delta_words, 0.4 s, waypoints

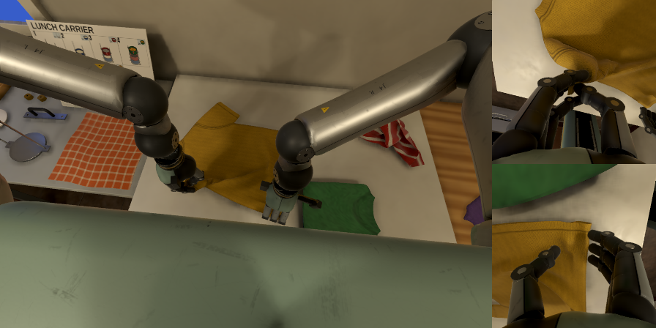R 90 630 167, -2 100 -3, -30 -3 -95, 44, tips 0 -31 145, 23 30 147, 0 31 147, -23 30 146. L -166 577 216, 0 100 -1, 99 0 15, 0, tips 0 8 141, 23 12 140, 0 -8 149, -23 14 139. Base. Head 6 64. Camera 1495, 0 90 43, 100 0 0

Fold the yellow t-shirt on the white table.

R down 17 away 1 cw 1 close 3t500501500i500500500m500497500r500498500 Lt500485491i500500500m500522489r500501500 B500500500
